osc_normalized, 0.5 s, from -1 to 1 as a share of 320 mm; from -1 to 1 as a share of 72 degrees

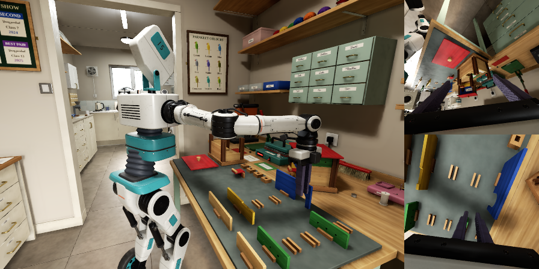R 165 -750 895, -1 -2 -100, 92 -38 0, 22. L 478 137 1095, 17 -71 -68, 97 23 0, 128. Base. Camera -559 -839 1240, 77 60 -20, 62 -79 0

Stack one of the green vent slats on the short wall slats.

[-0.148, -0.227, -0.082, 0.021, -0.012, -0.127, 0.66, 0.000, 0.000, 0.000, 0.000, 0.000, 0.000, -1.00, 0.000, 0.000, 0.000]
